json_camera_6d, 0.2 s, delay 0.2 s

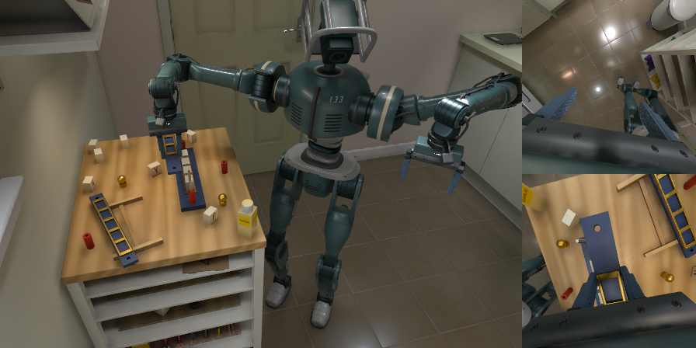R -280 -65 1207, 2 87 48, -96 15 -24, 41. L 442 23 1029, -2 79 61, -90 -28 34, 110. Base. Camera 1845, 2 -79 -61
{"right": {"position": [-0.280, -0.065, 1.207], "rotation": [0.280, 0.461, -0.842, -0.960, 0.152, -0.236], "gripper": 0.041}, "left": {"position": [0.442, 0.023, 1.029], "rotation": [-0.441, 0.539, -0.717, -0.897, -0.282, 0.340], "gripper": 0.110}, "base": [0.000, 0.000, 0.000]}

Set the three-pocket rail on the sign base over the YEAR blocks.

{"right": {"position": [-0.226, -0.082, 1.225], "rotation": [0.264, 0.464, -0.845, -0.964, 0.147, -0.220], "gripper": 0.031}, "left": {"position": [0.442, 0.023, 1.029], "rotation": [-0.441, 0.539, -0.718, -0.897, -0.282, 0.340], "gripper": 0.110}, "base": [0.000, 0.000, 0.000]}
